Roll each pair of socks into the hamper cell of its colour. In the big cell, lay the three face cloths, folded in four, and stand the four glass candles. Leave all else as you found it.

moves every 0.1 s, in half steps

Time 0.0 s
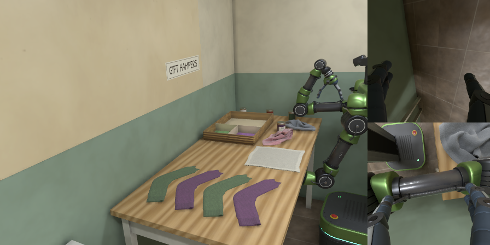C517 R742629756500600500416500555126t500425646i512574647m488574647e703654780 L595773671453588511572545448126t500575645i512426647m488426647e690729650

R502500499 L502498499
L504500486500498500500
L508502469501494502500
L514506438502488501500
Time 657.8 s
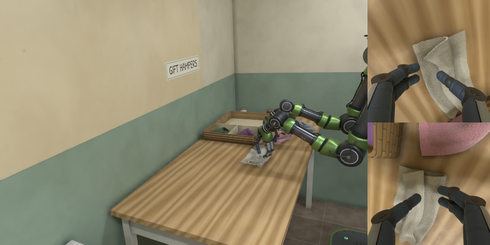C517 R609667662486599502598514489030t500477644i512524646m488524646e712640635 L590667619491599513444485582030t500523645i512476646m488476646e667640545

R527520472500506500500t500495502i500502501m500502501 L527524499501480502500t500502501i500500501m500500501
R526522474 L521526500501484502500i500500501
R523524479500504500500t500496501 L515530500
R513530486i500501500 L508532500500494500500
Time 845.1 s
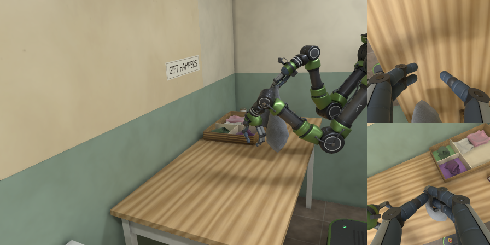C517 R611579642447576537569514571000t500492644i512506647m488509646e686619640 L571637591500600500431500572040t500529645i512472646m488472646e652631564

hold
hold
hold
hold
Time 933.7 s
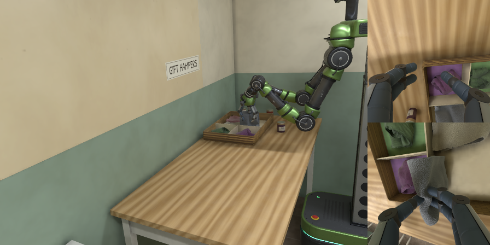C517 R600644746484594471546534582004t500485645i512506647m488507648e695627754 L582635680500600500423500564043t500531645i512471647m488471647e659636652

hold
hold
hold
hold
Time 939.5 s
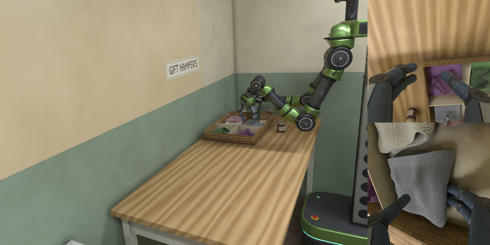C517 R613671768479590462543544579066t500457645i512541647m488541647e708633761 L582635680500600500423500564043t500531645i512471647m488471647e658636652

R498488492502500499500
R498486492503500497500
R498482492505500496500
R498478494505500496500
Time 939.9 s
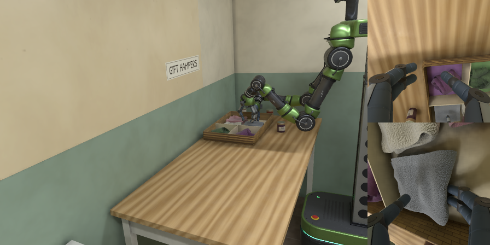C517 R612669767480591463544542579066t500457645i512541647m488541647e707632760 L582635680500600500423500564043t500531645i512471647m488471647e659636652

R498472494507500496500
R501462496509500495500
R501450496511500495500
R501438498511500495500
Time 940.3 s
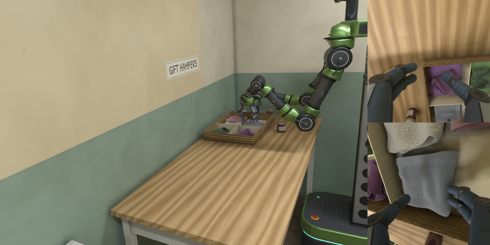C517 R612663767482593468545537581066t500457645i512541647m488541647e706632760 L582635680500600500423500564043t500531645i512471647m488471647e659636652

R499426496513500494500
R501418496514500492500
R501416496514500492500
R501422498512500492500
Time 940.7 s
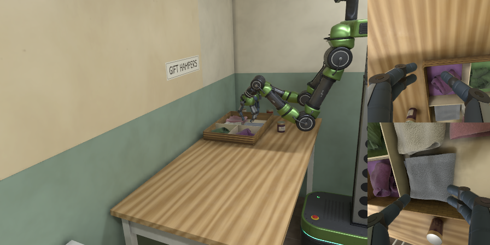C517 R612650766486596475546529584066t500458645i512541647m488541647e703630760 L582635680500600500423500564043t500531645i512471647m488471647e659636652

R502444499
hold
R502486499
hold
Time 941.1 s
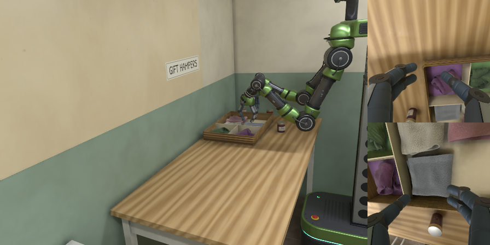C517 R612645766488597477547526584066t500457645i512541647m488541647e700629761 L582635680500600500423500564043t500531645i512471647m488471647e659636652

hold
hold
R514500492502504499500t500496500i500504500m500504500
R528500482503510497500t500494500i500506500m500506500
R547500468507518494500t500495500
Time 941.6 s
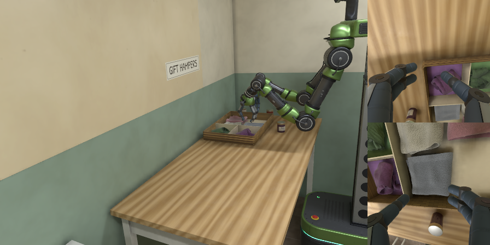C517 R613645765488597478549525584072t500455645i512544647m488544647e701630760 L582635680500600500423500564043t500531645i512471647m488471647e659636652

R563498459510526493500
R574500452512530490500
R578500451512532490500
R577500449512532490500
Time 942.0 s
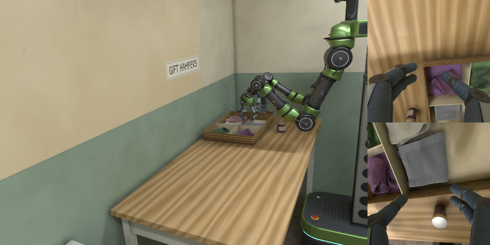C517 R624645759490598486562518577077t500452645i512547647m488547647e711635753 L582635680500600500423500564043t500531645i512471647m488471647e658636652

R578502451512532490500
R576504452511532489500
R574504454511532489500
R572508455510530491500
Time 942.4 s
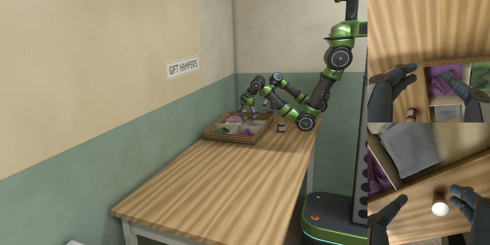C517 R635646751494600494575509565077t500452645i512547647m488547647e721640746 L582635680500600500423500564043t500531645i512471647m488471647e658636652

R574514454508528492500
R574520454506526492500
R572526455506526490500
R562540462504524493500
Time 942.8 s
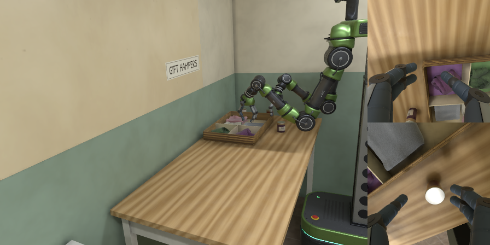C517 R647649744498600499585503553077t500452645i512547647m488547647e733642741 L582635680500600500423500564043t500531645i512471647m488471647e658636652

R550558469503520495500
R532572481
R520580490
R509574495500502500500
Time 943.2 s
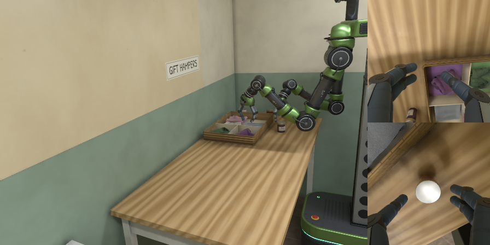C517 R653659740500600500589500546077t500452645i512547647m488547647e745643739 L582635680500600500423500564043t500531645i512471647m488471647e658636652

R506560498500502500500
R504538499
hold
hold
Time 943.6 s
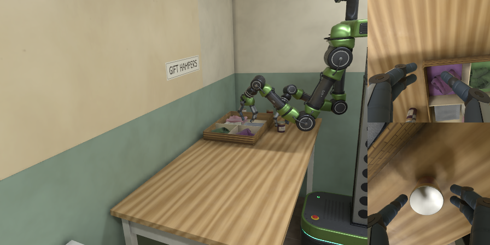C517 R653667739500600500589500545077t500452645i512547647m488547647e749643739 L582635680500600500423500564043t500531645i512471647m488471647e658636652

hold
hold
R500500500t500504500i500496500m500496500
Rt500512500i500488500m500488500
R500500500t500512500i500488500
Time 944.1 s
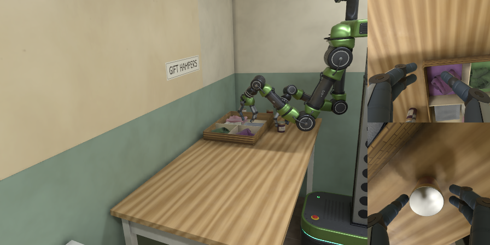C517 R653667739500600500589500545069t500456645i512543647m488543647e749643739 L582635680500600500423500564043t500531645i512471647m488471647e658636652

Rt500512500i500488500m500488500
Rt500512500i500488500m500488500
R502500499t500498500i500488500m500488500
Rt500504499i500498499m500498499
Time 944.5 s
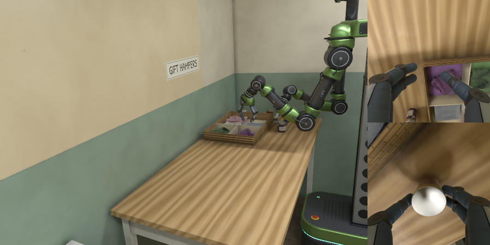C517 R653667739500600500589500545048t500466646i512531647m488531647e749643739 L582635680500600500423500564043t500531645i512471647m488471647e658636652

Rt500514497i500493498m500493498
Rt500524493i500490496m500489496
Ri500487496m500487496
Rt500523494i500482496m500482496
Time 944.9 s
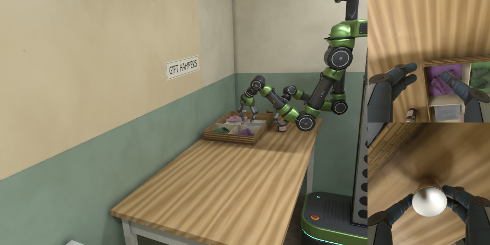C517 R653667739500600500589500545046t500469644i512532646m488532646e749643739 L582635680500600500423500564043t500531645i512471647m488471647e658636652

Rt500521494m500481495
Ri500481496
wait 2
R502490499
R502478499
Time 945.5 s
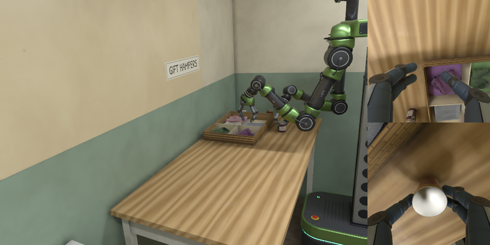C517 R653667739500600500589500545046t500469644i512531646m488532646e749643739 L582635680500600500423500564043t500531645i512471647m488471647e658636652

R500462500
R501450502
R499442504500502500500
R496438507500504500500
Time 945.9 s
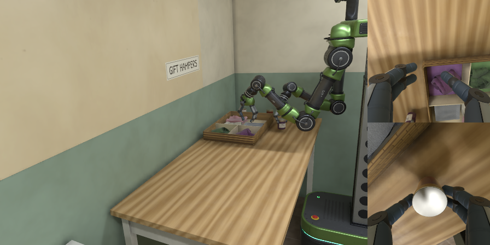C517 R653661740500600500589500545046t500469644i512531646m488532646e746643739 L582635680500600500423500564043t500531645i512471647m488471647e658636652

R494438508500506500500
R493440510500508500500
R494448508
R494458508500506500500
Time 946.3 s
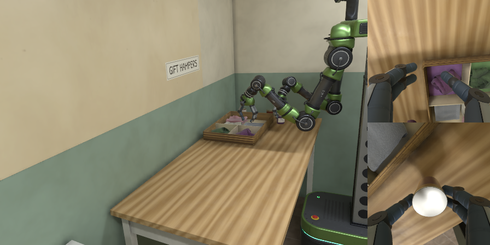C517 R652652741500600500591500541046t500469644i512531646m488532646e740643740 L582635680500600500423500564043t500531645i512471647m488471647e658636652

hold
hold
hold
R502496499
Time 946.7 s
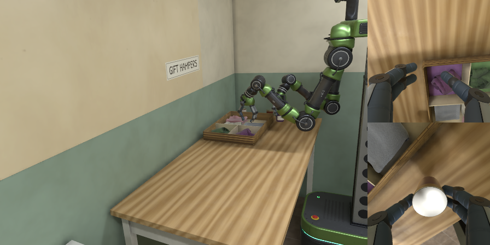C517 R651649742500600500592500540046t500469644i512531646m488532646e737643740 L582635680500600500423500564043t500531645i512471647m488471647e658636652

hold
hold
R495490512500502500500
R486484523500506500500
R472474541500512500500
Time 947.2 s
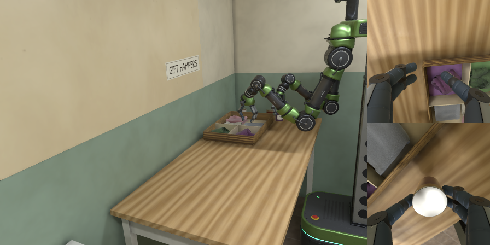C517 R650647744500600500592500538046t500469644i512531646m488532646e736643741 L582635680500600500423500564043t500531645i512471647m488471647e658636652

R463468554500518500500
R454466565500520500500
R449472570501522502500
R448478573501522502500
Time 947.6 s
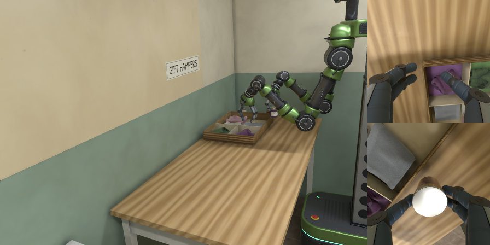C517 R642643754500600500596500528046t500469644i512531646m488532646e726641744 L582635680500600500423500564043t500531645i512471647m488471647e658636652

R448486575501524502500
R446490575502524499500
R446494575502524499500
R444496574502522499500
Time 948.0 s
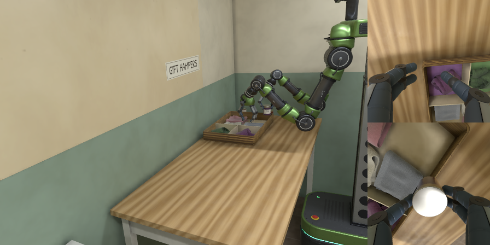C517 R633642766500600500599500515046t500469644i512531646m488532646e717638748 L582635680500600500423500564043t500531645i512471647m488471647e658636652

R444498574501522502500
R443502572501522502500
R441508571501522502500
R440514567501520502500
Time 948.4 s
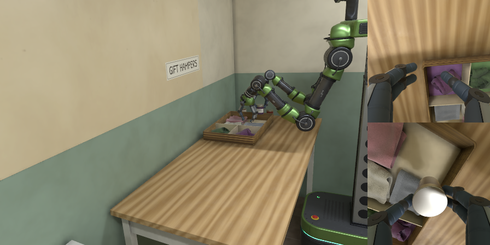C517 R624643778500600500600500503046t500469644i512531646m488532646e710635753 L582635680500600500423500564043t500531645i512471647m488471647e658636652

R439520565501518502500
R439524563501518502500
R440528558502518499500
R449542549502516499500
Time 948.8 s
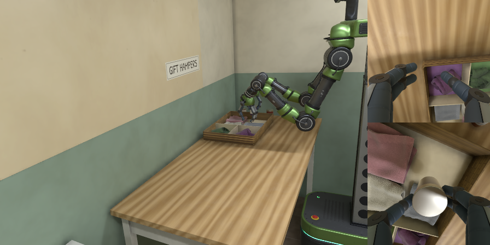C517 R614647788500600500600500493046t500469644i512531646m488532646e703631757 L582635680500600500423500564043t500531645i512471647m488471647e659636652

R463554537501512502500
R479558522
R493552510
R499534502
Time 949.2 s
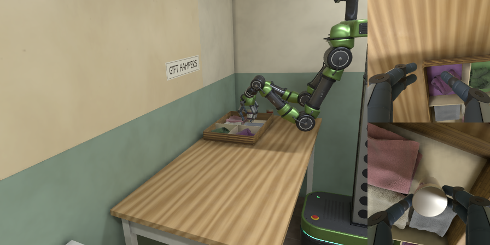C517 R610656792500600500599500489046t500469644i512531646m488532646e702630758 L582635680500600500423500564043t500531645i512471647m488471647e659636652

hold
hold
R502500499
hold
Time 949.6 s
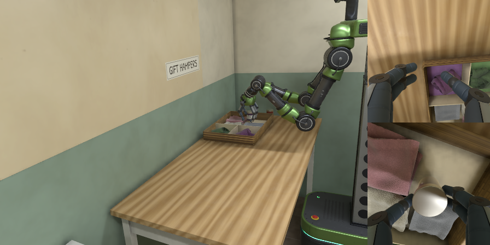C517 R610658792500600500599500489046t500469644i512531646m488532646e703631758 L582635680500600500423500564043t500531645i512471647m488471647e659636652

Rt500520495i500481495
hold
R502500499
R500504500
R500512500
